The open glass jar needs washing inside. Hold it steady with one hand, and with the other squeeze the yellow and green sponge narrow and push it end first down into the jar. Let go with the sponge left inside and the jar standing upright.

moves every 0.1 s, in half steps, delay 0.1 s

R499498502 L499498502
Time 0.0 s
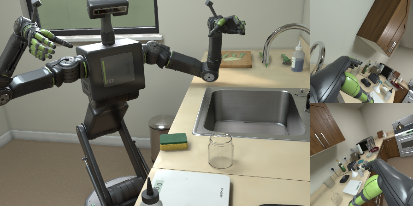C522 R423549500588540476481484403096t515488623i521606624m504606625r487607622l472604602e339596541 L564554559456521413420535549096t515512623i521394624m504394625r487393622l472396602e564622646

hold
Li501500500r500511501l500502501
Li502500500m501500500r500542494l502524507
Lm502500500r502564467l506554496
Lr503552448l507562468
Li501500500r502525456l504538454
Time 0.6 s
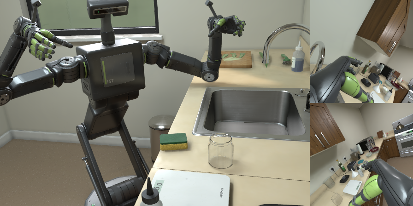C522 R423549500588540476481485403096t515488623i521606624m504606625r487607622l472604602e339596541 L564554559456521413420534549096t515512623i523395624m505394625r488436614l474422609e564622646

Ll502512462
Lr500500495l500500484
R500498503 Lt500499500i500501500m500501500r500499495l501500494
R511504496 L490504493502500497500t500495501i500508501m500505500
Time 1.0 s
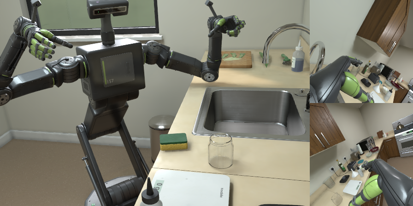C522 R423549500588540476481485403096t515488623i521606624m504606625r487607622l472604602e339596541 L564554559456521413420535549096t515512623i524395624m506394625r490461571l479461562e564622646

R529514484500498500500 L474516478507502490500i500508501
R549524471501496498500 L458526462509504484500t500493501m500505500
R561532461503494500500 L447536451513504479500m500505500
R569538457503494500500 L438542442518504476500t500495501i500502500m500502500r500500499
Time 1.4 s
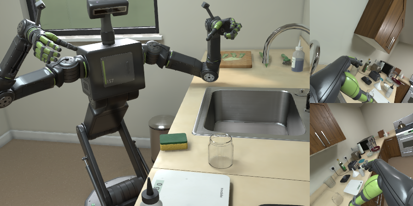C522 R429552497589540478482485403096t515488623i521606624m504606625r487607622l472604602e343598538 L559557554456528415423538552091t515507624i524403625m506399625r490460567l479461559e564622644

R575540456502494497500 L432544440519504474500t500489502i500505501m500505501r500500497l500499498
R575540456502494497500 L432544440519504471500t500499500i500499500m500502500r500500499l500500501
R575542456503494500500 L432544440520504470500t500502499i500498500l500500501
R576542457503494500500 L435544443519504471500r500500501
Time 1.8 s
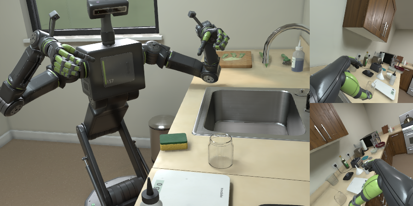C522 R445561487590540483487487402096t515488623i521606624m504606625r487607622l472604602e355603530 L545568541461548421433544560078t515498626i524406626m506404626r490460565l479461558e563620635

R576542457502494497500 L436546445519504471500
R576542457502492497500 L439544448520506470500
R575544459503492500500 L442542450520506470500
R575544459503492500500 L447542451520504470500
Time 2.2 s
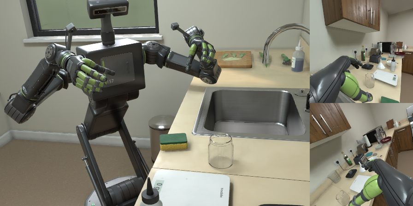C522 R462571477591539490493490401096t515488623i521606624m504606625r487607622l472604602e367609525 L531579528472567431446548569085t515503624i524403626m506404625r490460566l479461560e560617622

R575546459502492497500 L450542453520504470500
R576548461502490497500 L452542457520504473500
R574548463504490498500 L454542458520504473500
R576550464505490496500 L455540460520506470500
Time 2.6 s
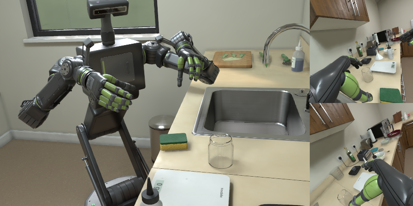C522 R479582468592538497500492400096t515488623i521606624m504606625r487607622l472604602e380613522 L521589518487581443459548578085t515503624i524403626m506404625r490460566l479461560e555613610

R575552466505488496500 L459540465520506470500
R570554469505486496500 L462540467520504470500
R563552475505486496500 L465538470519504471500
R551546485507488498500 L469536472519504471500e468474462
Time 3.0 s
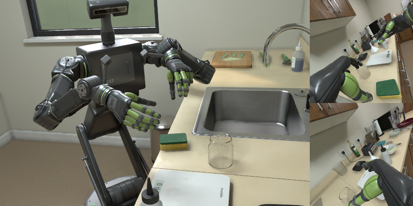C522 R495594460593536508510496401096t515488623i521606624m504606625r487607622l472604602e394615521 L512599509505590457472543586085t515503624i524403626m506404625r490460566l479461560e548608599

R538538493504488498500 L472538474520506470500
R521524498501492498500 L475536477520506470500
R509508502501496498500 L477536478519504471500
R500498503 L481534481519504471500
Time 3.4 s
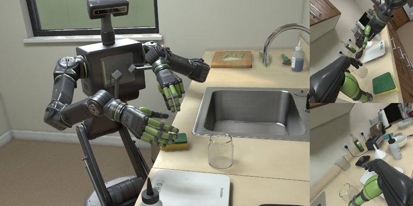C522 R504603458592534517518499402096t515488623i521606624m504606625r487607622l472604602e402616522 L507608503524592471484534593085t515503624i524403626m506404625r490460566l479461560e541603591

L483536485521504471500
L487534488520504470500
L490534490519506471500
L493532492517506473500
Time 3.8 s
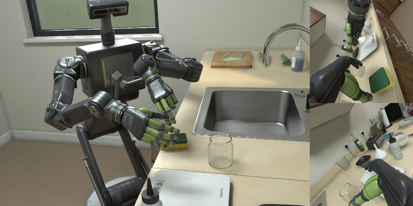C522 R504603458592534518519500402096t515488623i521606624m504606625r487607622l472604602e402616522 L503616499544588484493521597085t515503624i524403626m506404625r490460566l479461560e532600585

L496530495517504473500
L500524497517504477500
L500518500513504482500
L500510503506502489500
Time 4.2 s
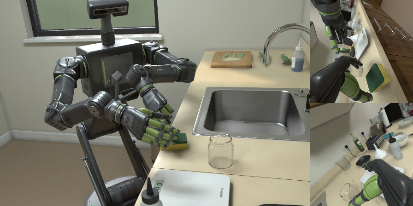C522 R504603458592534518519500402096t515488623i521606624m504606625r487607622l472604602e402616522 L503623498561579494499508600085t515503624i524403626m506404625r490460566l479461560e526599581

L502504504
L502500504500500500500
hold
hold
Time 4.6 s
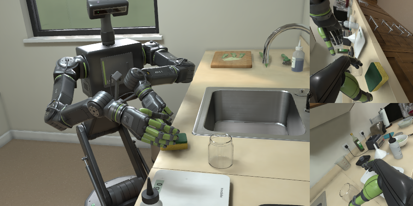C522 R504603458592534518519500402096t515488623i521606624m504606625r487607622l472604602e402616522 L503624498564576495501506600085t515503624i524403626m506404625r490460566l479461560e525599580

hold
L500496503
R500496507 L499496504
hold
R501496506
hold
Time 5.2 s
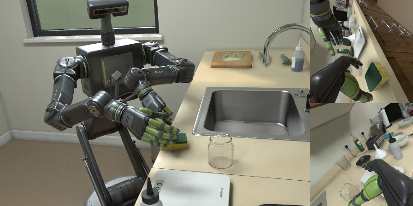C522 R504603458592534518519500402096t515488623i521606624m504606625r487607622l472604602e402617522 L503624498564576495501506600085t515503624i524403626m506404625r490460566l479461560e525599580

hold
L507516500
L511534498e505512504
L511538498
L508534499
